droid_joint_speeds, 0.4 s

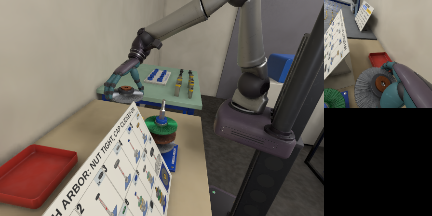R joints -55 32 -43 98 70 64 -82, 447 307 235, -26 11 -96, 37 93 1, 96, tips 15 -13 121, 21 118 116, 4 118 118, -13 114 117, -29 110 98. Torso joints 653. Base. Camera 61 796 478, 40 -82 -41, -87 -48 11

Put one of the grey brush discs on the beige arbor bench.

[0.23, 0.55, 0.22, -0.18, 0.45, -0.18, -0.28, 0.00, 0.000, 0.000, 0.000, 0.000, 0.000, 0.000, 0.000, 0.000, 0.000, 0.000, 0.000, 0.000, 0.000, 0.000, 0.000, 0.001, 0.000, 0.000, 0.000]
